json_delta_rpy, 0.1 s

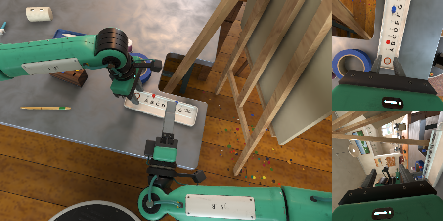R 539 -86 920, 96 24 15, 15 3 -99, 69. L 606 33 792, 3 -25 -97, -100 -9 -1, 34. Camera 313 -116 1435, 40 7 -92, 36 -93 8

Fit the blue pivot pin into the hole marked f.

{"left": {"position": {"x": 0.1, "y": 0.1, "z": -1.7}, "grip": 0.00}}
